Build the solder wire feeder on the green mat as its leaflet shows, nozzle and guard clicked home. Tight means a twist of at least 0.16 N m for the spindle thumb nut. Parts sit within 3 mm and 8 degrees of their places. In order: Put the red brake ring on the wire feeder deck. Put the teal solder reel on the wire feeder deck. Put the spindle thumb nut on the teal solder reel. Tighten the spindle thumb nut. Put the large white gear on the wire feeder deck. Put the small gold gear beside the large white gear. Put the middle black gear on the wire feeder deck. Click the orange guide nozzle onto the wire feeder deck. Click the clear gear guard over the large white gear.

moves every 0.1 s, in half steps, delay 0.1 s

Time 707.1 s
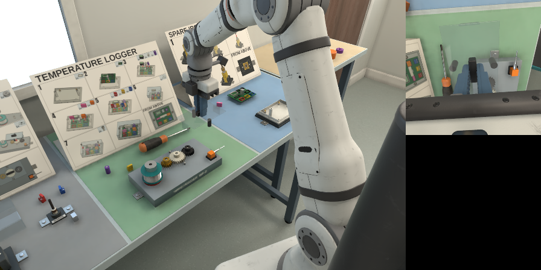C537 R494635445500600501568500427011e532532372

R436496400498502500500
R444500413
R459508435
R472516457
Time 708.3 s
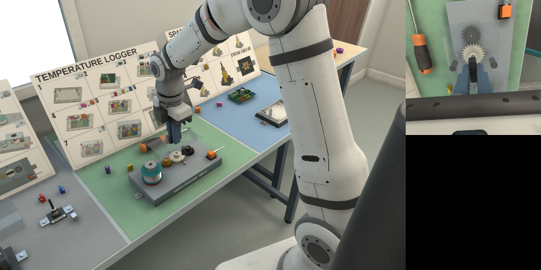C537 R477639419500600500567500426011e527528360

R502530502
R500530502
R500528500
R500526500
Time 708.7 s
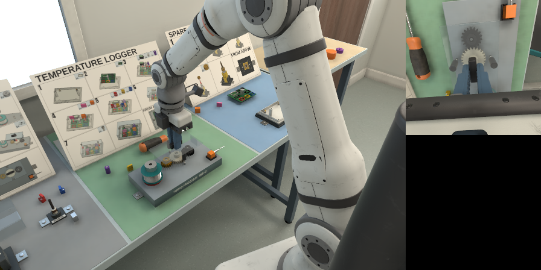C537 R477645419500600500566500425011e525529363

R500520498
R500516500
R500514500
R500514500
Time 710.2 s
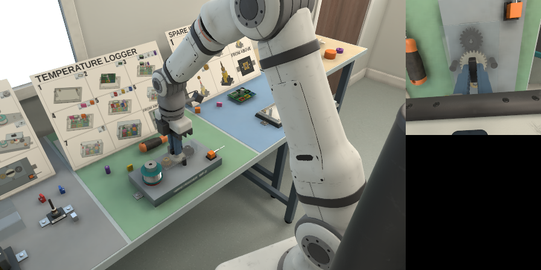C537 R477650419501600500566500425011e523531365

hold
hold
R500498500
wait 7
R500500500500500500514
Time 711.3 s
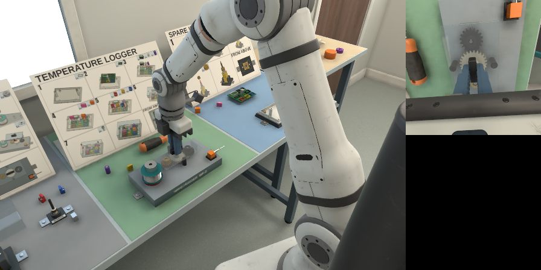C537 R477650419501600500566500425011e523531365

hold
hold
hold
hold
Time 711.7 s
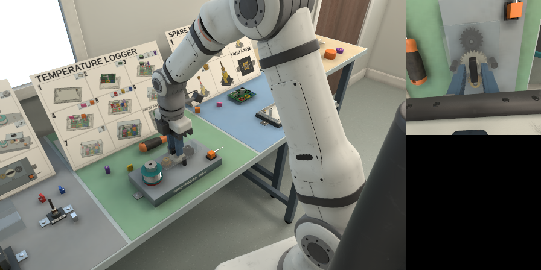C537 R477649419501600500566500425025e523531365

hold
R500474500
R500448500502500502540
R500428502513500510540
R497424504521500519540
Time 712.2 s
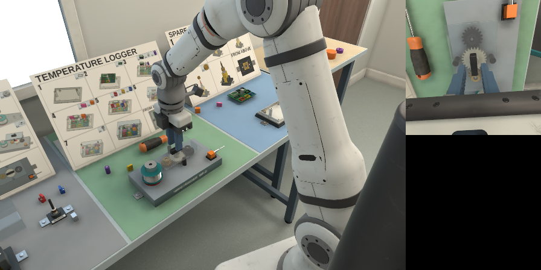C537 R477643419499600502566502425028e525529363

R493424505529500524540
R493428507532500529540
R493430509534500529540
R495430507532500527540
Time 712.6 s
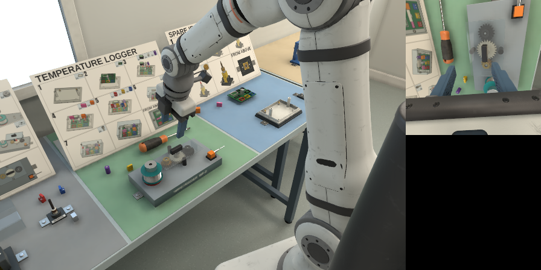C537 R476627421481596523564529429064e536522350

R495438505525500522540
R495452503516500514532
R497474504509500507500
R498490502
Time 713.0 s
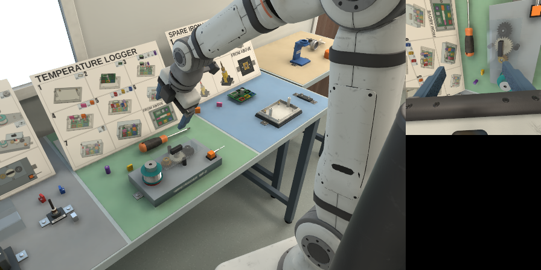C537 R475616422469587538558549435100e546519339

hold
hold
hold
hold
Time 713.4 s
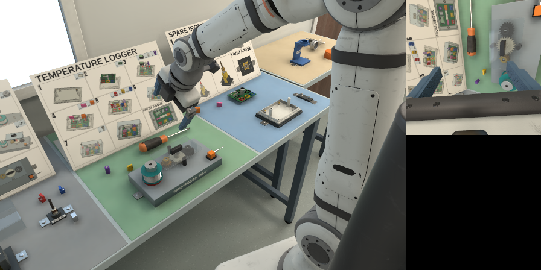C537 R475615422468587538558550435110e546519338

hold
hold
hold
hold
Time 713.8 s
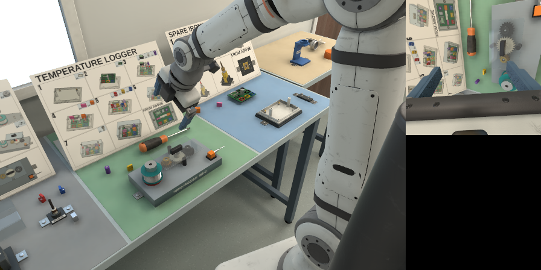C537 R475615422468587538558550435110e546519338

done
